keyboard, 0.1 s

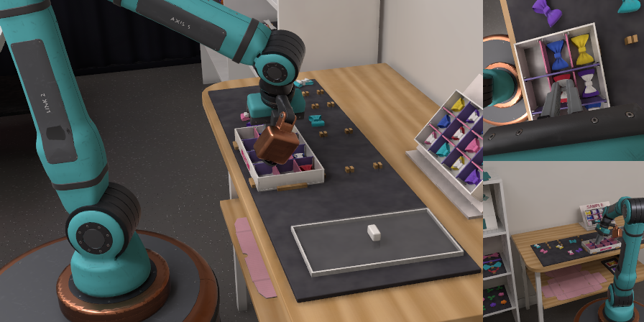R 37 614 1322, -8 93 37, 98 0 19, 12. Camera 658, -2 45 89, 100 5 0

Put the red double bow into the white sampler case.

> f1 x2
